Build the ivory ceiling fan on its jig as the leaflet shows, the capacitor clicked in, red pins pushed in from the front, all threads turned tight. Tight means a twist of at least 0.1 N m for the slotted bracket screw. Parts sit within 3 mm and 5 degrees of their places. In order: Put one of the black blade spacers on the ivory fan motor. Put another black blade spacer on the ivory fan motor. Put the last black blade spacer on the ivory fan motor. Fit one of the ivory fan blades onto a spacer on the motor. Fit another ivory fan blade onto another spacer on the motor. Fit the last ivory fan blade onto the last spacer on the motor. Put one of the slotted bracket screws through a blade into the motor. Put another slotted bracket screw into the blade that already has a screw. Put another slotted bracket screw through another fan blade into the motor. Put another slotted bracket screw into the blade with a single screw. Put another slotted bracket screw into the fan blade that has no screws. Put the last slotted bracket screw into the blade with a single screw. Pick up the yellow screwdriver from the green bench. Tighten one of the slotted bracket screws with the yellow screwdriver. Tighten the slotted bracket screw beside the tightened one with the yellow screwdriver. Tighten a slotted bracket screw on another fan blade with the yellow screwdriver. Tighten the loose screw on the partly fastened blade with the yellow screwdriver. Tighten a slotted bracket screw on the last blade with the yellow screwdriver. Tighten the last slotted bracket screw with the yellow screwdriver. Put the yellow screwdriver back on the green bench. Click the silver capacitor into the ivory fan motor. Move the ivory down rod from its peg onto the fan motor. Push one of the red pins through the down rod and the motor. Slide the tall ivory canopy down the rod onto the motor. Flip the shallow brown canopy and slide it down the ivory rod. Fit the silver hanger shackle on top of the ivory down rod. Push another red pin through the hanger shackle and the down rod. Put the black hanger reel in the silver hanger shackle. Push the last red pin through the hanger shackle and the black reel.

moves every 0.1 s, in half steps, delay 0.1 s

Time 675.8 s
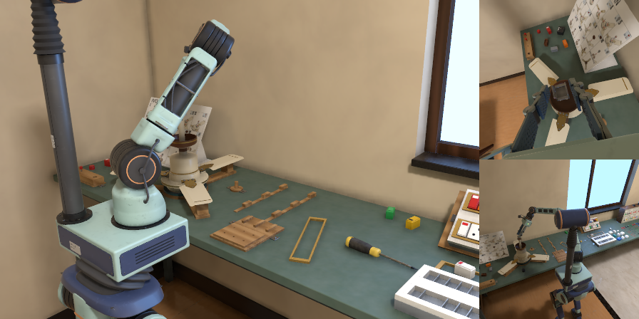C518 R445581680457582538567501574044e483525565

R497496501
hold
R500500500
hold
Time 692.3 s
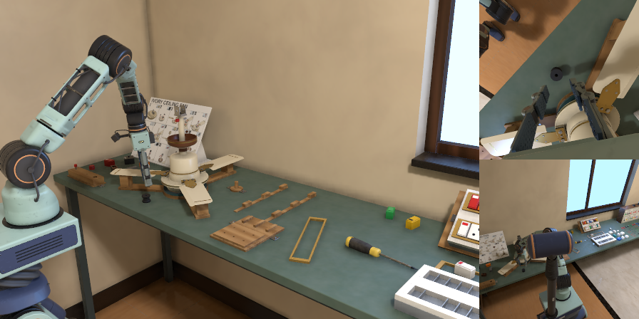C518 R412653657501600501469500595048e416537583

R498518499
R500506500500500500500
hold
hold
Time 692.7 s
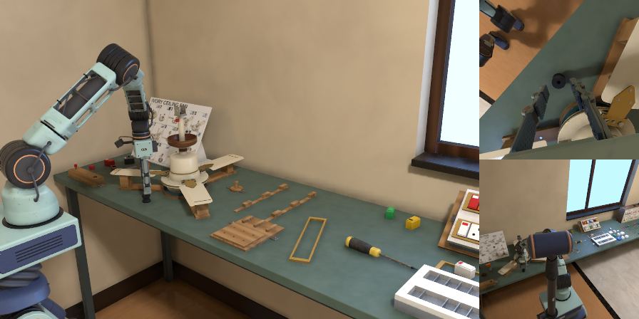C518 R412657657500600500469500595048e417539584

hold
hold
R503500499
hold
hold
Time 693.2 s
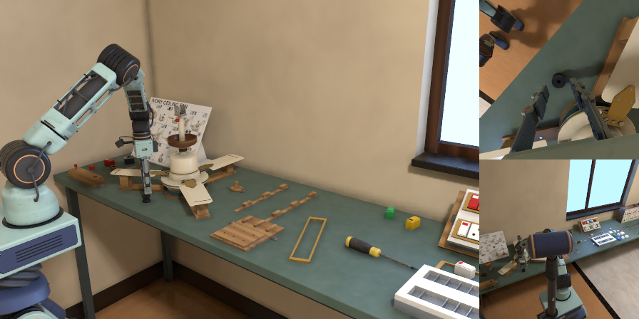C518 R412657657500600500469500595048e417539584

hold
R500512500
R498524499
R497530501
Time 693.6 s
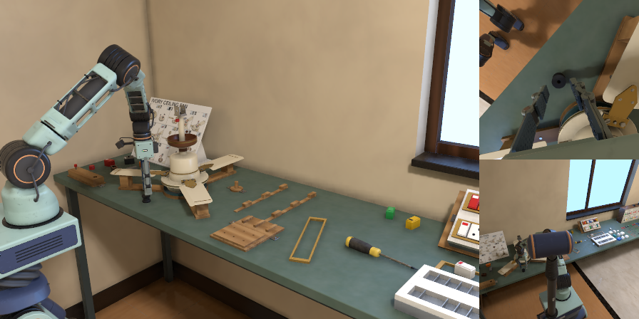C518 R412660657500600500469500595048e417540585

R499530502501500498500
R500528500
R498524499
R500514500
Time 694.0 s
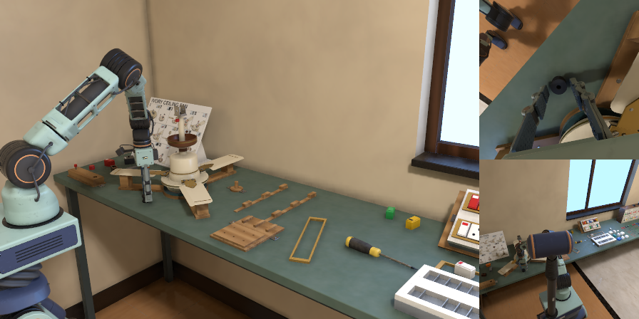C518 R411666657500600500469500595048e418543587

hold
hold
R500500500500500500479
hold
hold
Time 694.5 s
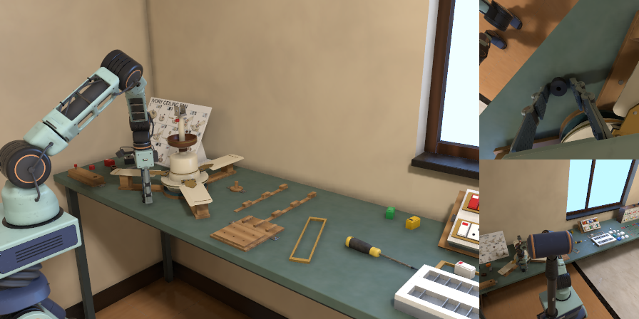C518 R412666657500600500469500595042e418543587

hold
hold
hold
R500496500500500500495
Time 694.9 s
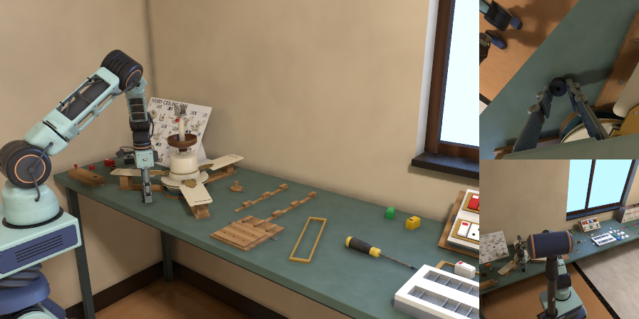C518 R412666657500600500469500595031e418543587

R500482500
R500468500
R500464500
R500472500
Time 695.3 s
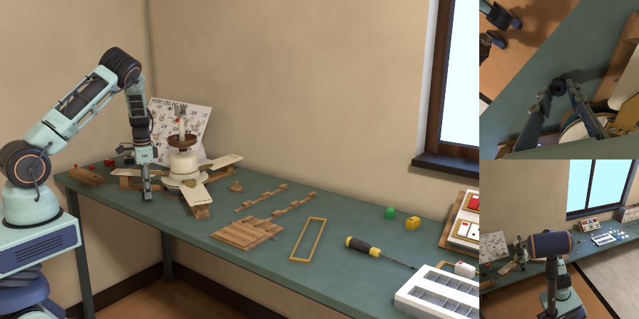C518 R412661657500600500469500595031e417540585

R500484500
hold
hold
hold
R500476500509496489500
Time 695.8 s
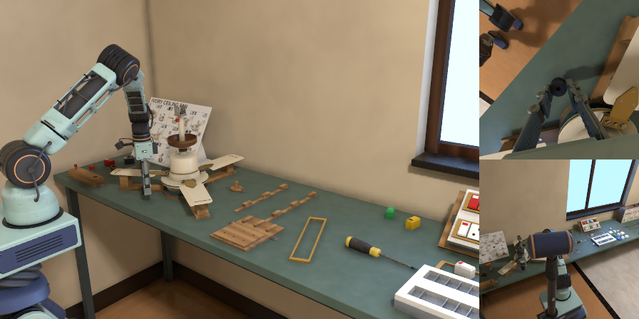C518 R412659657500600500469500595031e417539584

R500446500519492479500
R499412497526488464500e424406448
R504394498532486454500
R509380501534484451500
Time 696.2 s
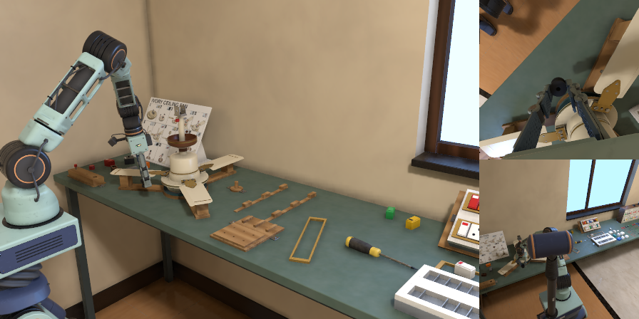C518 R412645657520597517462492592031e401520574

R514374504533482450500
R521374509530482450500
R526376515529484452500
R534378522528484454500
